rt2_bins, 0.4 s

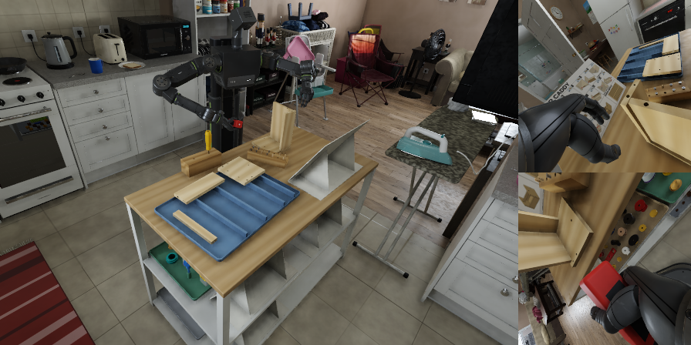R 336 -122 870, -5 100 8, 43 9 -90, 7, tips 18 24 101, 14 49 100, 4 38 96, -12 42 98, -26 53 92. L 600 103 1055, -1 -15 -99, -93 36 -4, 41, tips 12 -13 104, 20 -66 105, 5 -67 105, -8 -34 55, -18 -32 50. Base. Camera 1744 -946 1646, -67 47 -57, 53 84 7

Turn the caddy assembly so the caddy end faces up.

0 128 128 128 128 128 128 255 128 128 128 128 128 128 128 128 128 128 128 128 128 128 128 142 59 125 108 141 179 182 128 126 128 128 132 128 128 129 128 129 128 128 128 127 128 128 128 128
